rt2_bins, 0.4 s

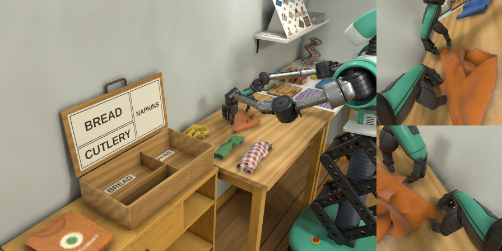R 663 -25 822, 3 2 -100, 90 43 3, 42, tips 15 18 124, 21 76 126, 4 76 125, -12 76 122, -28 78 109. L 639 130 818, 0 1 -100, -57 82 1, 36, tips 15 -21 124, 21 -72 126, 4 -72 125, -13 -73 122, -27 -75 109. Base. Camera -218 1688 1712, 53 -71 -46, -80 -59 0

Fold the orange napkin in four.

0 128 128 125 128 128 128 142 128 128 128 128 128 128 128 128 128 128 128 128 128 128 128 128 128 124 128 128 128 155 128 128 128 128 127 128 128 128 128 128 128 128 128 128 128 128 128 128
